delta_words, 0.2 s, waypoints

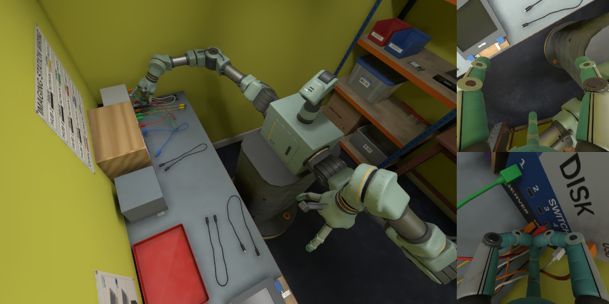R -413 826 867, -51 81 -29, -75 -25 61, 1, tips 0 -8 133, 7 4 130, -6 7 134. L 315 588 174, 0 100 0, -50 0 87, 142, tips 0 82 147, 71 -41 147, -71 -41 147. Base. Camera 1714, 7 82 56, 100 -9 0

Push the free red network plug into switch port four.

R left 3 up 2 near 1 tipaway 0 close 1t500506496i498499498m508492493 L right 0 tipaway 0 B500500500
